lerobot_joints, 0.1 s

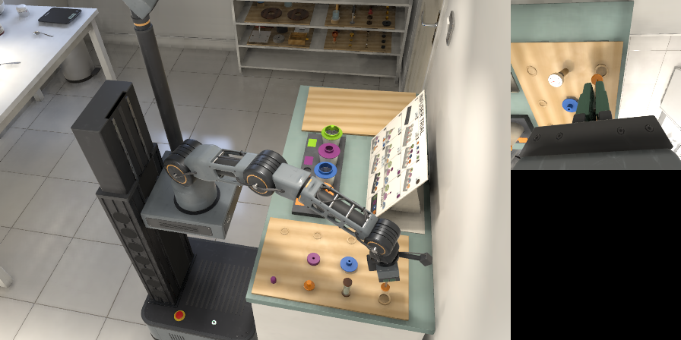R joints 19 63 43 6 63 -32, 693 -203 129, 21 3 -98, 18 -98 1, 5. Torso joints 480. Base. Camera 566 -885 1268, -21 65 -73, 97 23 -8
{"j1.pos": 19.4, "j2.pos": 63.4, "j3.pos": 42.7, "j4.pos": 6.1, "j5.pos": 63.3, "j6.pos": -31.9, "grip.pos": 6, "t1.pos": 480.0, "forward.pos": 0.0, "left.pos": 0.0, "turn_left.pos": 0.0}

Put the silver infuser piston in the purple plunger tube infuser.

{"j1.pos": 17.0, "j2.pos": 54.2, "j3.pos": 53.7, "j4.pos": 5.8, "j5.pos": 61.4, "j6.pos": -30.2, "grip.pos": 0, "t1.pos": 480.0, "forward.pos": -0.2, "left.pos": 0.0, "turn_left.pos": 0.0}
